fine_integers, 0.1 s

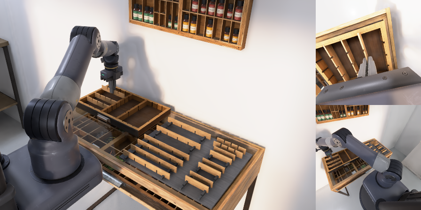R 631 318 48, 0 0 -100, 100 -1 0, 3. Base. Camera -343 -670 780, 70 50 -51, 60 -80 3
63059,31837,4752,22281,22117,-36,326,0,0,0

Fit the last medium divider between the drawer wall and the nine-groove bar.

63092,31823,4348,22303,22127,-20,27,2,-6,-5
